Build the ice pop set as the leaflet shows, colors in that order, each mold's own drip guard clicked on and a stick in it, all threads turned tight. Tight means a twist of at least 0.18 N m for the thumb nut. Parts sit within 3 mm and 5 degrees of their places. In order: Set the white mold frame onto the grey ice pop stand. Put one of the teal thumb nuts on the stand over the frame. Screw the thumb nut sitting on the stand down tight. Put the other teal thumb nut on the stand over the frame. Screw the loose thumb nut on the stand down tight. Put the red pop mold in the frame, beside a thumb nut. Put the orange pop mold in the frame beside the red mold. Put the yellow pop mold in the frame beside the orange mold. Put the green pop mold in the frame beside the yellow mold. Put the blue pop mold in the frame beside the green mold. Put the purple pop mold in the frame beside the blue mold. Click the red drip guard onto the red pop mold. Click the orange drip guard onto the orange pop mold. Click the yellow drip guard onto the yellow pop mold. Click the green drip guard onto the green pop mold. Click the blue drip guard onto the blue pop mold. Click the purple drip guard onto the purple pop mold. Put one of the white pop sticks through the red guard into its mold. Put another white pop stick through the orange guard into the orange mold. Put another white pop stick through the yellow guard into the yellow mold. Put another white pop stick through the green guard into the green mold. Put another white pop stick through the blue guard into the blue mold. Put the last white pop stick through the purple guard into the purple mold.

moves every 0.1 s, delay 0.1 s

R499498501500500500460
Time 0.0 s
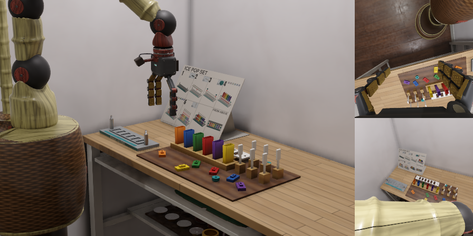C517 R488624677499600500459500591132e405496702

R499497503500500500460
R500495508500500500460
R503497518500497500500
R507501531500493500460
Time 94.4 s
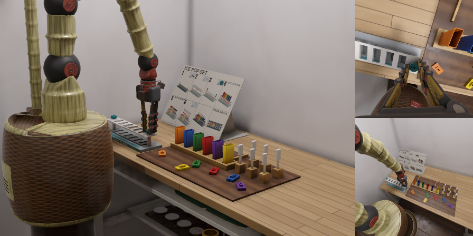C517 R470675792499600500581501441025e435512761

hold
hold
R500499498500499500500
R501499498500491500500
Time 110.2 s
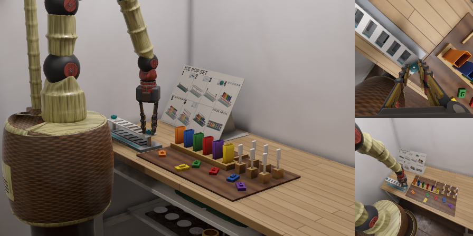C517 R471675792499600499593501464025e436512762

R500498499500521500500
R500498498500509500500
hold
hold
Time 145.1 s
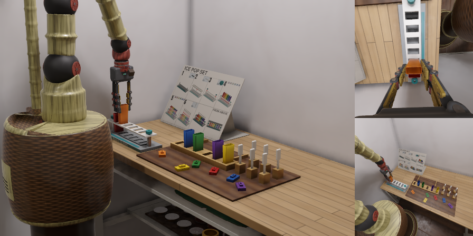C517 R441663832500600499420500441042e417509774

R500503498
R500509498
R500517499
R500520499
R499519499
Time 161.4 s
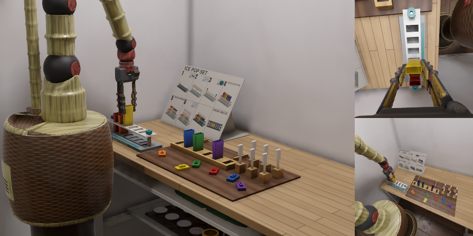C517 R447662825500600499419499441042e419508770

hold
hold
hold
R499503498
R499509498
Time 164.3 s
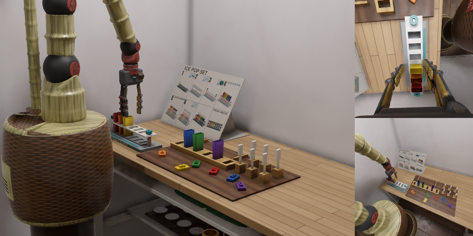C517 R455663818500600499420499441058e424508766

R546495465
R546497464500500499500
R547497464
R547498463500499499500
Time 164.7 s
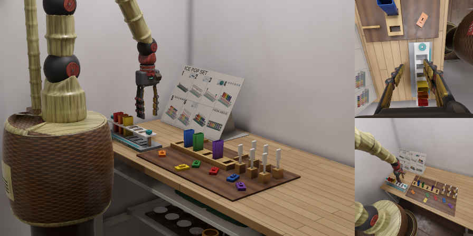C517 R474662804499600500420499440058e432508760

R548497463
R548498463
R548497463
R547498464
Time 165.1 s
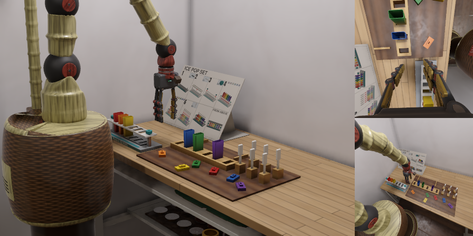C517 R493662790499600500420499440058e441509754

R545498465
R542500468499499499500
R538501471
R531503476
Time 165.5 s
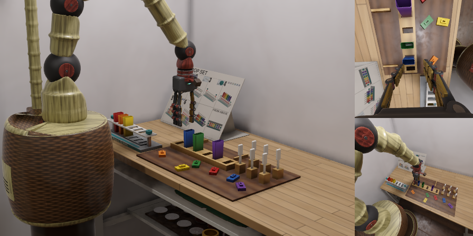C517 R511662777499600500421499439058e450512749

R523504481
R514505488
R507504494
R502503498500500499500
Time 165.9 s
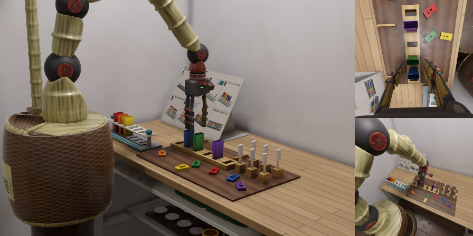C517 R520664770499600500421499439058e455515748

R500501499
hold
hold
hold
hold
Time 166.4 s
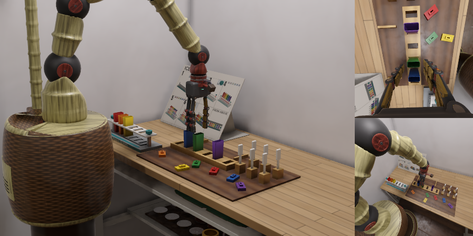C517 R520665770500600500421500439058e456515748

hold
R499499500
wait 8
R499502499
R499506499
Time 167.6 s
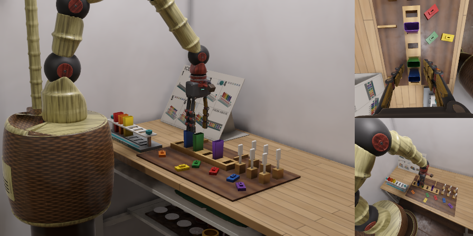C517 R520665770500600500421500439058e456516748

R500513499
R500517499
R500519499
R499516499500499499500
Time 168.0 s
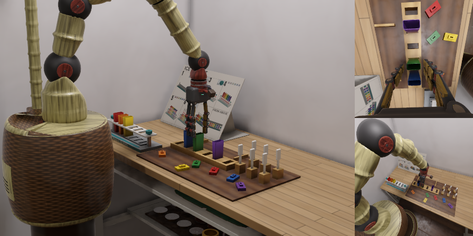C517 R520672770499600500421499439058e460519749

R499510499
R499506499
R499502499
hold
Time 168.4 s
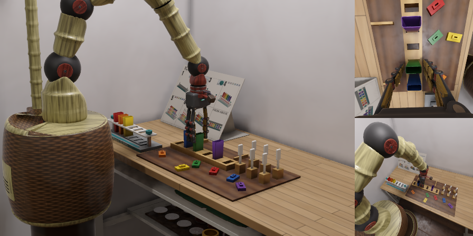C517 R520676770500600500421500438058e461521750

hold
R500498499500500500478
hold
hold
hold
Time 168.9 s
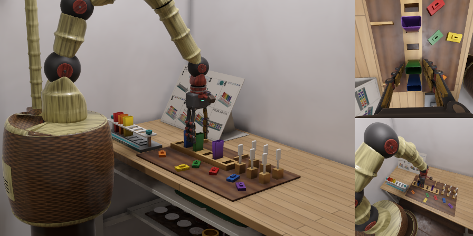C517 R520676770500600500421500438054e461521750

hold
hold
hold
hold
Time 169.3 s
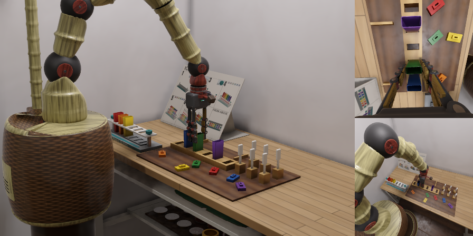C517 R520676770500600500421500438042e461521750

R499498500500500500493
R499494500
R499487499
R499476499
R499468499
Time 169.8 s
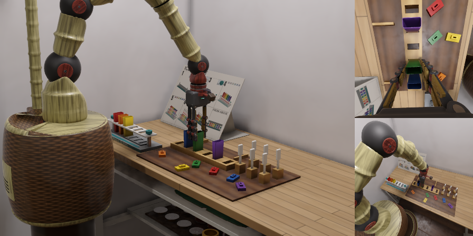C517 R520671770500600500421500438042e459519749

R499462499
R497460500
R493460504500501500500
R486462508
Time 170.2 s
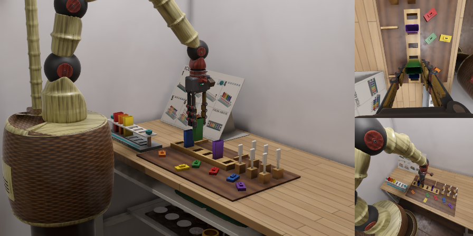C517 R519656771501600500421500439042e450511746

R476469515
R468477521
R460487526
R457494529501501501500
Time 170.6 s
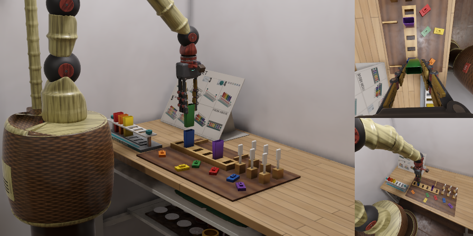C517 R507646779501600499421501439042e438504747

R455501530
R454505530
R453507530
R453507530
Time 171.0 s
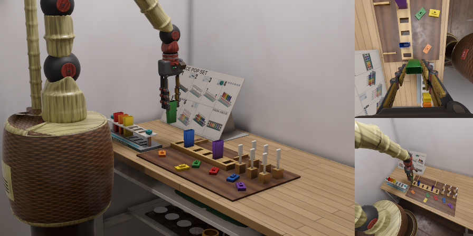C517 R489648791501600499420500440042e429502750

R453506531
R453506531501501501500
R454507530
R456508528
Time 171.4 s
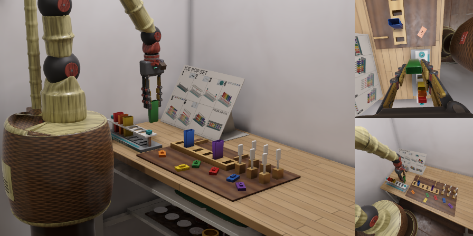C517 R471651804502600499420501440042e423502754

R460508526
R465508523
R472508518
R479508513501501501500
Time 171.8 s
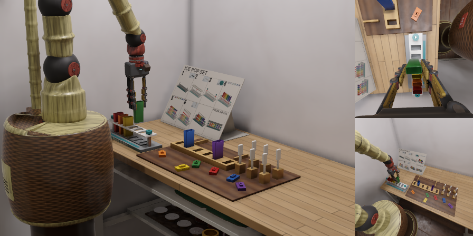C517 R456655814501600499420501440042e419503760

R487507507
R493506503
R497503501
hold
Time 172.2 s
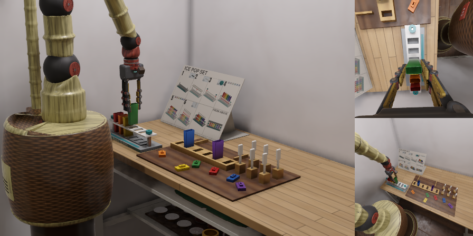C517 R453658816501600499419500441042e419505762

hold
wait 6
R500502498
R500505498499499501500
R500508498
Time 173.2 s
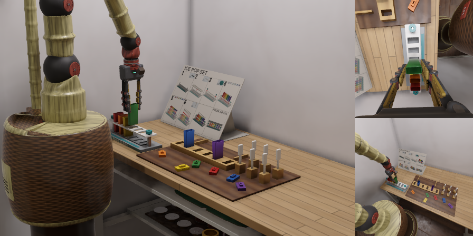C517 R453659816500600499419500441042e420505763

R500508499
R499507498
R499505498
hold
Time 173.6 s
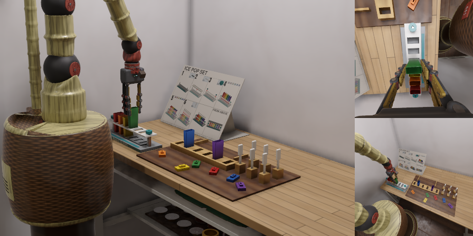C517 R453662817500600499420499440042e421507766

hold
hold
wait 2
R499503499
R499509499
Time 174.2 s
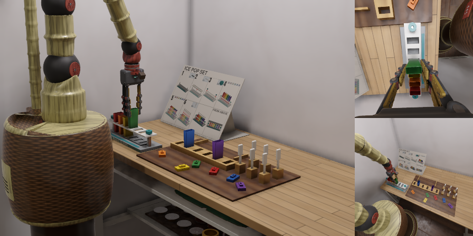C517 R453663816500600499420499440042e422507766

R499517499
R500520499
R500518499
R500514498
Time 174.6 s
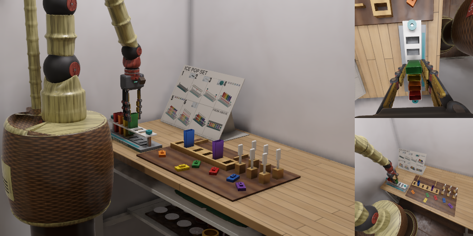C517 R453670817499600498420499440042e425512771

R499509498
R499505498
hold
hold
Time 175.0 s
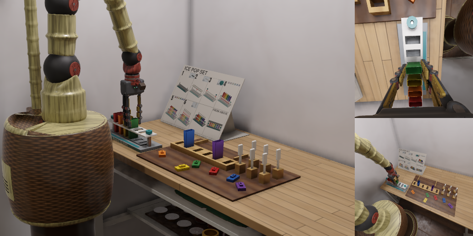C517 R453674816500600499420499440042e426513773

R500500499500500500516
hold
hold
hold
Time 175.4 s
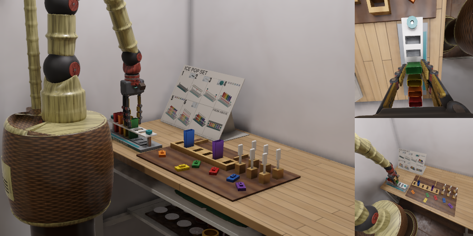C517 R453674816500600499420499440048e426513773

hold
R499498498
R499495498
R499490498
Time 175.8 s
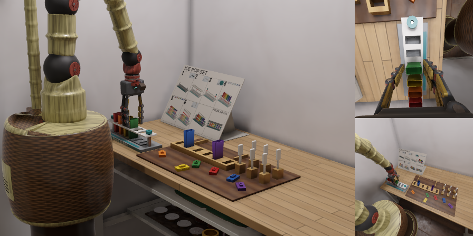C517 R453674816500600499420499440058e426513773

R500483499
R500478499
R505477496
R513481490
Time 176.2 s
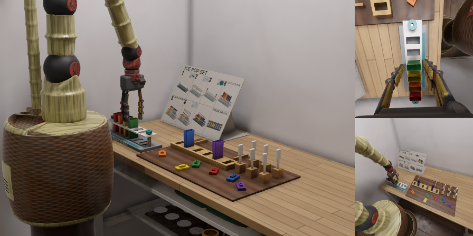C517 R454667816500600499420499440058e423509768

R525486483500500500500
R537490477
R545493472
R549495470500499499500
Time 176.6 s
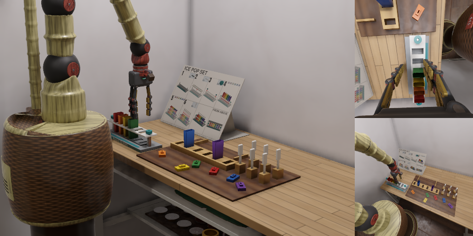C517 R467662808499600499420499440058e428507762

R550496469500499499500
R551497468
R551498468
R551498469500499499500
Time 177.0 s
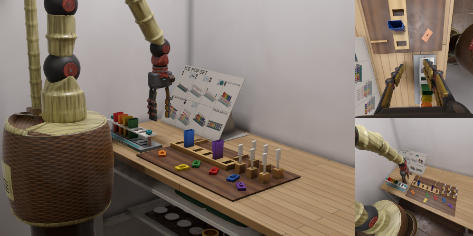C517 R488662796499600500420499440058e437509757

R548499471
R543500473
R536502477
R529503481
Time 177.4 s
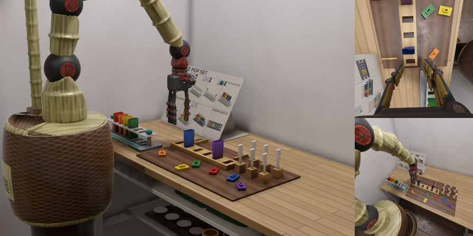C517 R505662785499600501421499439058e447512753

R520504486
R512504492
R505503496
R502502498
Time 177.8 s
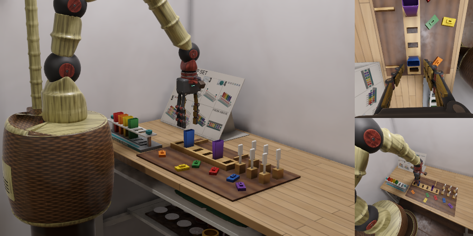C517 R511664781499600500421500439058e451514753

hold
hold
hold
hold
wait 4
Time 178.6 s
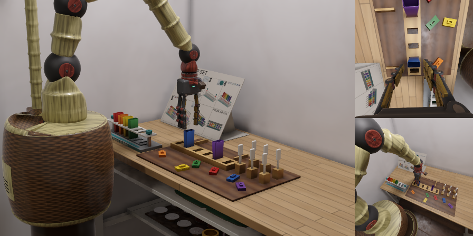C517 R512665781500600500421500439058e451514753

R499502499
R499506499
R499513498
R499518498500500499500
R498520498
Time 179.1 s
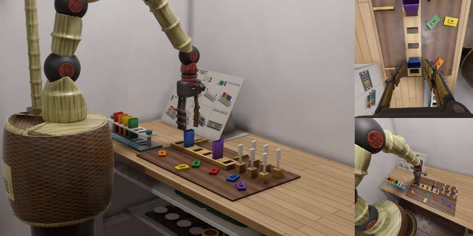C517 R512669781500600500421500439058e454517754

R499516499
R500510499
R500505499
R499502499
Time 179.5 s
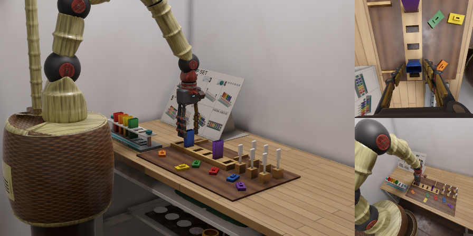C517 R511675781500600500421500439058e456520755

R499500499
hold
R499499498500500500478
hold
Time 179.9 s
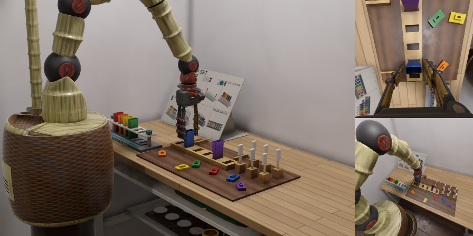C517 R511676781500600500421500439058e457520756

hold
R500498499
hold
hold
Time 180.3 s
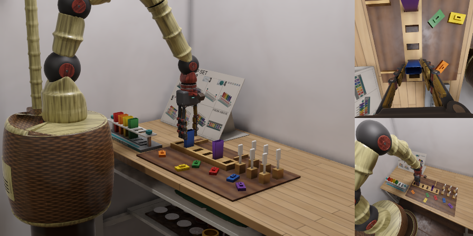C517 R511676781500600500421500439042e457520756

hold
hold
R499498499500500500493
R499494499
R499488499
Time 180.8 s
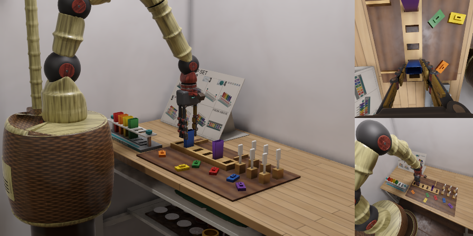C517 R511676781500600500421500439042e456520756

R499477499
R496469500
R488465505
R478468510
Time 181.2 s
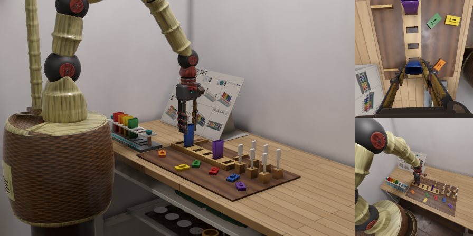C517 R510667782501600500421500439042e449513753

R468474515
R462479518
R457484521500501501500
R455487522
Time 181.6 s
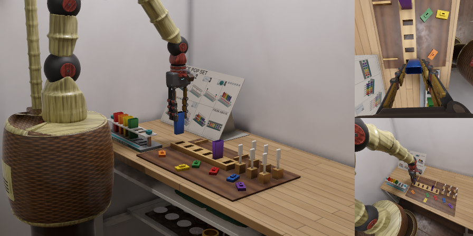C517 R497657788501600499421501439042e437507753

R453490523501501501500
R452492523
R452494523
R454495522
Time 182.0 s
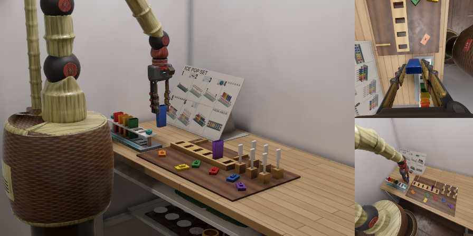C517 R479653798502600499420501440042e426503754

R458499520
R464502517501501501500
R472507512
R480510509
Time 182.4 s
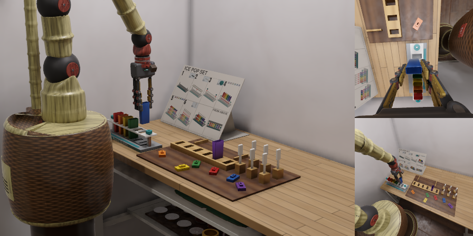C517 R463654806502600499420501441042e420503756

R489510504
R496507501
R499502500
R499500499
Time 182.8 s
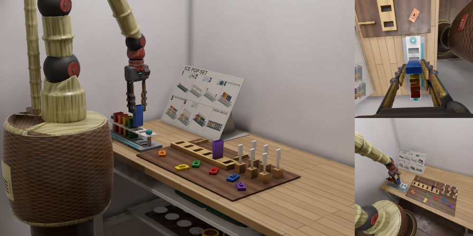C517 R459658808501600500419500441042e421504758

hold
hold
hold
hold
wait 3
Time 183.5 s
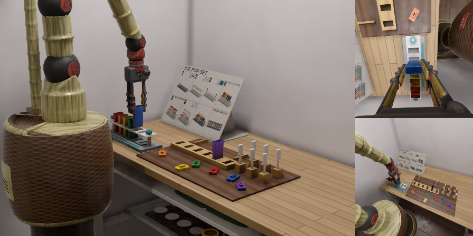C517 R459658808501600500419501441042e421504758

R499502499499500501500
R499505499
R500508499
R500508498
R499507498
